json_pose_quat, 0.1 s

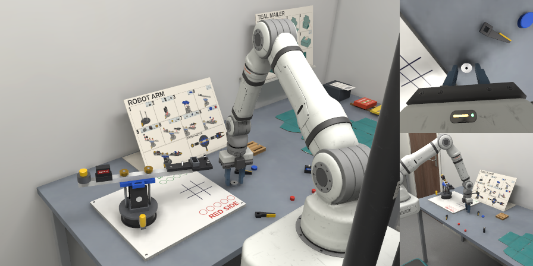R 549 -173 22, 0 0 -100, -37 -93 0, 41. Base. Camera -296 705 827, 68 -57 -45, -63 -77 2
{"arm": {"position": [0.549, -0.173, 0.022], "rotation": [0.000, 0.982, -0.190, 0.000], "gripper": 0.041}, "base": [0.000, 0.000, 0.000]}

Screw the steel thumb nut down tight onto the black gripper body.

{"arm": {"position": [0.550, -0.173, 0.016], "rotation": [0.000, 0.982, -0.190, 0.001]}}
